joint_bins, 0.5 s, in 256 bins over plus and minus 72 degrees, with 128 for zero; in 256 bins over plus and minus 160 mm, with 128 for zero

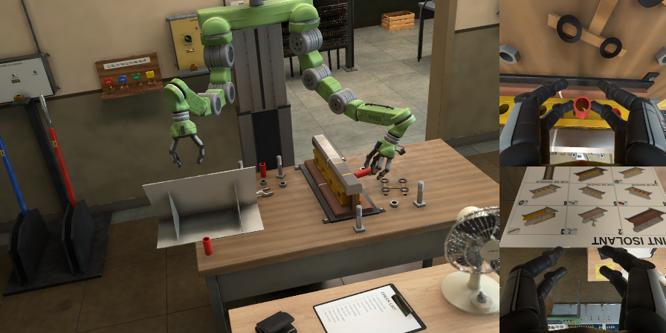R joints 24 15 69 44 64 -143 -54, 597 -395 324, 31 -1 -95, 0 100 -1, 54, tips 18 -35 147, 18 35 147, -18 35 147, -18 -35 147. L joints 31 19 29 47 82 -141 -149, 521 338 82, 0 -50 -87, 100 2 -1, 44, tips 19 30 146, 18 -30 146, -18 -19 145, -18 18 144. Torso joints 768. Base. Camera 2118 -329 1099, -87 9 -48, 16 98 -12

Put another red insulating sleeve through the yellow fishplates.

128 128 128 128 128 128 128 110 128 128 128 128 128 128 128 128 128 128 128 128 127 127 126 130 126 131 125 88 128 128 128 128 128 128 128 128 128 128 128 128 128 128 128 128
